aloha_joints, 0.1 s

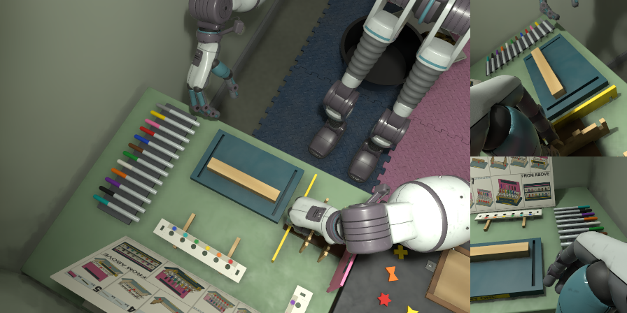R joints -3 23 18 125 47 -72 26, 473 -318 79, 1 54 -84, 97 -22 -13, 50, tips 22 23 153, 30 93 155, 6 93 154. L joints 49 25 -38 98 59 -88 -41, 633 54 95, -2 17 -99, -11 98 17, 2, tips 21 -44 153, 29 -66 156, 6 -67 154. Torso joints 525. Camera 927 47 1147, -30 -22 -93, -57 82 -1
[0.863, 0.434, -0.670, 1.708, 1.028, -1.531, -0.712, 0.02, 0.021, -0.044, 0.153, 0.029, -0.066, 0.156, 0.006, -0.067, 0.154, -0.056, 0.404, 0.311, 2.178, 0.828, -1.256, 0.448, 0.42, 0.022, 0.023, 0.153, 0.030, 0.093, 0.155, 0.006, 0.093, 0.154, 0.525]

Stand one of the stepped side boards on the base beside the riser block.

[0.869, 0.435, -0.669, 1.715, 1.031, -1.541, -0.706, 0.00, 0.022, -0.057, 0.149, 0.029, -0.057, 0.152, 0.006, -0.066, 0.153, -0.055, 0.404, 0.310, 2.179, 0.826, -1.257, 0.449, 0.42, 0.022, 0.023, 0.153, 0.030, 0.093, 0.155, 0.006, 0.093, 0.154, 0.525]
